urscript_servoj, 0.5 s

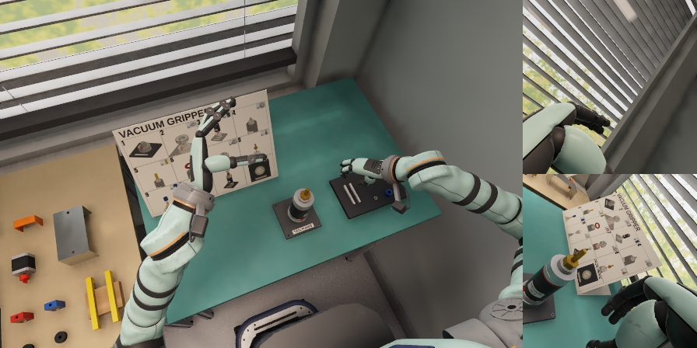R joints 21 64 -21 127 78 -76 33, 417 -242 223, 12 -3 -99, 79 61 8, 30, tips 13 18 104, 18 61 105, 3 61 105. L joints 37 25 -11 128 49 -48 106, 446 43 540, 15 -98 12, -93 -18 -32, 81, tips 13 10 103, 18 -89 104, 3 -89 105. Torso joints 381. Base. Camera 182 134 953, 40 -19 -90, -35 -93 4
servoj([0.3748, 1.1222, -0.3697, 2.2140, 1.3659, -1.3208, 0.5779]) # right
rq_move(159) # right
set_thumb([0.013, 0.018, 0.104]) # right
set_index([0.018, 0.061, 0.105]) # right
set_middle([0.003, 0.061, 0.105]) # right
servoj([0.6443, 0.4327, -0.1878, 2.2424, 0.8491, -0.8346, 1.8479]) # left
rq_move(0) # left
set_thumb([0.013, 0.010, 0.103]) # left
set_index([0.018, -0.089, 0.104]) # left
set_middle([0.003, -0.089, 0.105]) # left
set_torso([0.381])
set_base([0.000, 0.000, 0.0000])

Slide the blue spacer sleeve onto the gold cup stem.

servoj([0.0262, 1.2048, -0.1870, 1.9816, 1.6399, -0.9619, -0.4382]) # right
rq_move(152) # right
set_thumb([0.013, 0.017, 0.104]) # right
set_index([0.018, 0.062, 0.105]) # right
set_middle([0.003, 0.062, 0.105]) # right
servoj([0.6452, 0.4319, -0.1882, 2.2397, 0.8485, -0.8341, 1.8475]) # left
set_base([0.000, 0.000, -0.0001])
